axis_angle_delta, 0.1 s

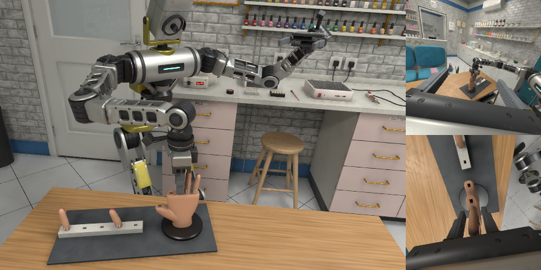R 544 -233 161, 0 0 -100, -88 47 0, 36. L 469 277 498, 23 -97 -7, -97 -23 -7, 110. Base. Camera 1105 -602 651, -70 55 -45, 59 80 6

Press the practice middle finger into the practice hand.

right position: 0.0 0.0 -0.1; rotation: -0.58 0.81 0.07 0.2
left position: 0.0 0.0 0.0
base: 0.0 0.0 0.0
